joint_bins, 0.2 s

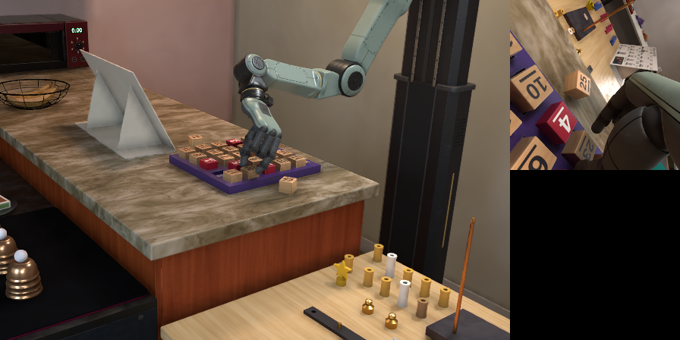R joints 4 27 78 39 -85 -100, 714 81 57, 43 1 -91, -1 100 0, 26, tips 19 25 149, 19 87 151, 8 53 79, -13 50 71. Torso joints 805. Base. Camera 1674 1283 585, -59 -73 -33, -79 62 4

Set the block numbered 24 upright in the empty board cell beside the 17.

133 130 133 128 118 133 63 128 129 128 128 127 127 128 128 131 128 128 131 128 128 128 128
